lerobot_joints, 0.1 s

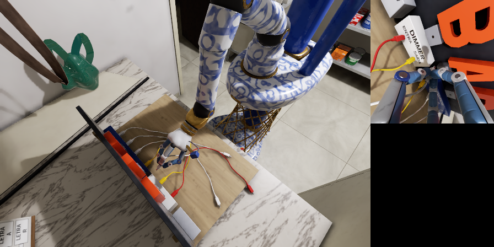R joints -3 48 6 121 4 -49 42, 646 76 150, 86 9 -50, 41 -71 58, 4, tips 0 -12 145, 4 2 141, -10 9 145. Torso joints 589. Base. Camera 678 315 772, -28 -44 -85, -79 61 -6
{"j1.pos": -2.7, "j2.pos": 47.6, "j3.pos": 6.0, "j4.pos": 121.0, "j5.pos": 3.5, "j6.pos": -48.7, "j7.pos": 42.3, "grip.pos": 3, "thumb_x.pos": 0.0, "thumb_y.pos": -11.9, "thumb_z.pos": 145.0, "index_x.pos": 3.9, "index_y.pos": 2.1, "index_z.pos": 141.1, "middle_x.pos": -10.3, "middle_y.pos": 9.0, "middle_z.pos": 145.1, "t1.pos": 588.9, "forward.pos": 0.0, "left.pos": 0.0, "turn_left.pos": 0.0}

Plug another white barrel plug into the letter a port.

{"j1.pos": -3.9, "j2.pos": 48.0, "j3.pos": 4.0, "j4.pos": 118.5, "j5.pos": 10.3, "j6.pos": -47.8, "j7.pos": 40.5, "grip.pos": 0, "thumb_x.pos": 0.0, "thumb_y.pos": 0.3, "thumb_z.pos": 138.2, "index_x.pos": -4.0, "index_y.pos": -2.6, "index_z.pos": 135.5, "middle_x.pos": 5.7, "middle_y.pos": -3.8, "middle_z.pos": 134.1, "t1.pos": 588.9, "forward.pos": 0.1, "left.pos": -0.1, "turn_left.pos": 0.0}
